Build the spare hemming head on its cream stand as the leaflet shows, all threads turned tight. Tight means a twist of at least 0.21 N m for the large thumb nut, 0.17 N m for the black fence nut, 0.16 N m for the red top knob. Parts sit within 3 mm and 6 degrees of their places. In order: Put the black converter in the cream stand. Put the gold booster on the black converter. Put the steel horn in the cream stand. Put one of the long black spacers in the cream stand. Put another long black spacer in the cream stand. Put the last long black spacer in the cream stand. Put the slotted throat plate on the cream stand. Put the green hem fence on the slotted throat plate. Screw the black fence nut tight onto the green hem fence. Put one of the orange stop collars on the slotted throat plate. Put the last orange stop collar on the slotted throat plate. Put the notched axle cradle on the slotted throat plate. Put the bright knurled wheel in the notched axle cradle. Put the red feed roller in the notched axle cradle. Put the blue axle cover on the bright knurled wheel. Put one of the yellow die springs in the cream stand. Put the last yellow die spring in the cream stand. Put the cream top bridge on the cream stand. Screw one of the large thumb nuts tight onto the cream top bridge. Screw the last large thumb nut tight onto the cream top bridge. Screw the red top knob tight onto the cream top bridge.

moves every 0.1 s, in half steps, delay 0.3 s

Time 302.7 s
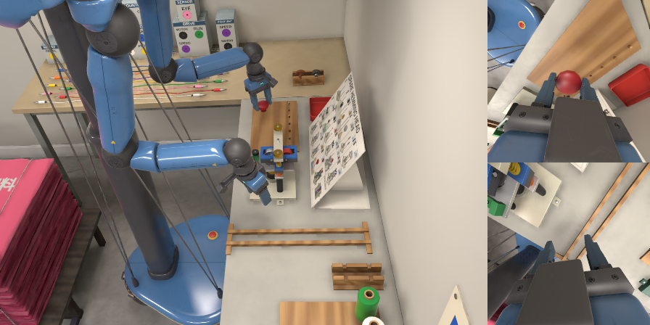C544 R488759480520597516563500422060e396698476 L494762600510599499586492551049e413700578

L515428423496498490500
L514436417496498492500
L514446409496498494500
L516458403494498496500
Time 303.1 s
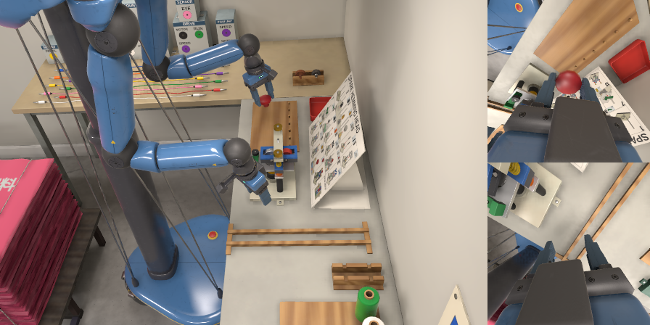C544 R488759480520597516563500422060e396698476 L497745584518598499584485552049e407699581

L516470399492498498500
L517482395492498500500
L515492393492498502500
L515498393492500506500
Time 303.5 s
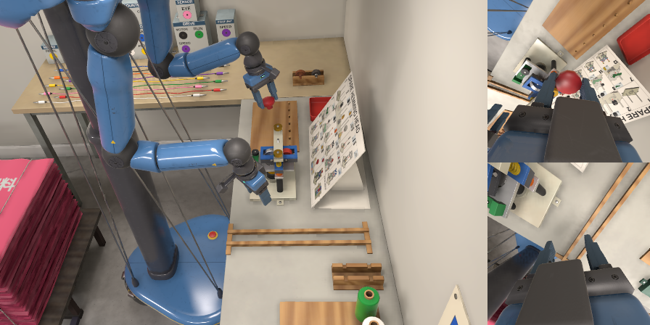C544 R488759480520597516563500422060e396698476 L500735564523597496582483554049e411700585

L512504399494500510500
L507510424503498518500
L504514452509498524500
L499516478511500524500
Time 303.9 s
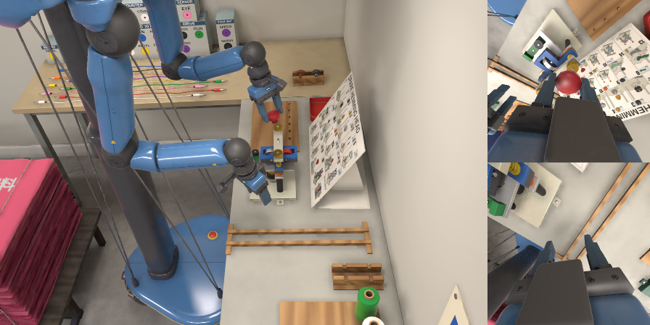C544 R488759480520597516563500422060e396698476 L503733541519598491582489556049e423701583

L496518496511500520500
L496512502507500512500
hold
hold
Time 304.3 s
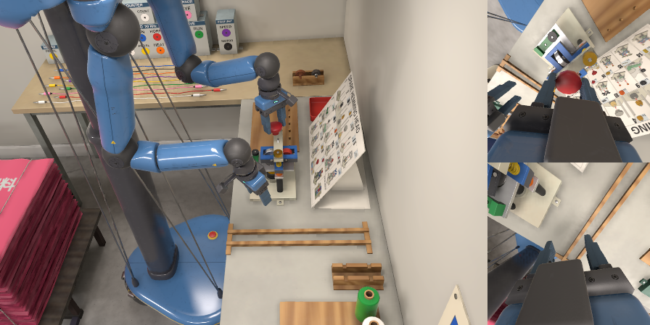C544 R488759480520597516563500422060e396698476 L503736532504600498583498556049e435700576

L506500492
L513502483
L513502483
L509504488
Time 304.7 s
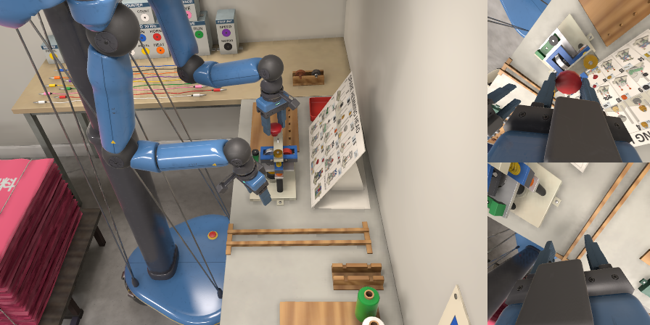C544 R488759480520597516563500422060e396698476 L503738532500600500583500556049e438699574

L504506494
L500508500
L498510502
L498510500
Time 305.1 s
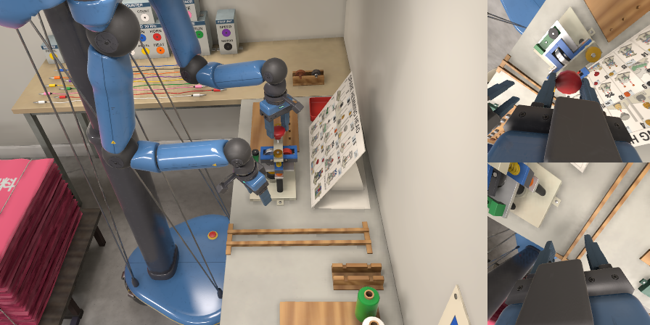C544 R488759480520597516563500422060e396698476 L505739529500600500583500556049e440699572

L500506500
hold
hold
hold
